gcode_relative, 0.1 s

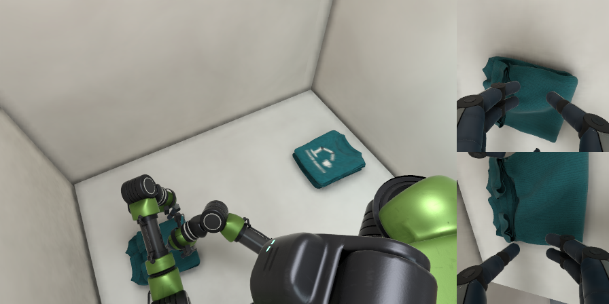R 408 152 107, 6 37 -93, -4 -93 -37, 35, tips 0 -27 146, 12 25 146, -12 25 146. L 541 151 107, 0 23 -97, 3 -97 -23, 36, tips 0 27 145, 12 -26 146, -12 -26 146. Base. Camera 41 99 1107, 53 -23 -82, -44 -90 -4

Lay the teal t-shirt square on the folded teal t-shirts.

T1 G91 G1 X-1.3 Y-9.7 Z-1.2 A0.0 B0.0 C0.8 S35.8
T2 G91 G1 X0.5 Y-10.2 Z-1.2 A0.5 B-0.1 C0.1 S36.1
